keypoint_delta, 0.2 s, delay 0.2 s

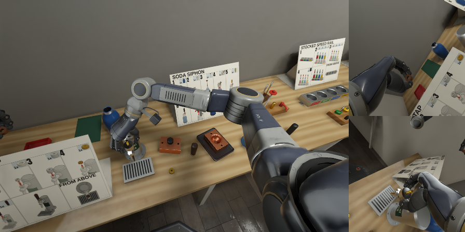R -173 514 304, 1 100 0, -79 0 -61, 41, tips 15 19 124, 24 74 125, 7 75 125, -10 40 66, -21 39 59. L -482 348 252, -21 94 27, -11 25 -96, 14, tips 15 -31 124, 24 -60 125, 6 -60 126, -10 -43 56, -22 -42 51. Base. Head -17 49. Camera 726, 0 75 66, 100 0 0

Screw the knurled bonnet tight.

R498501499461500512541499487t500505500i500495500m500495500r500500500l501500499 L499501500502496513499503486t503489497i499506498m500505497r500500500l501501501 B500500500 E501500
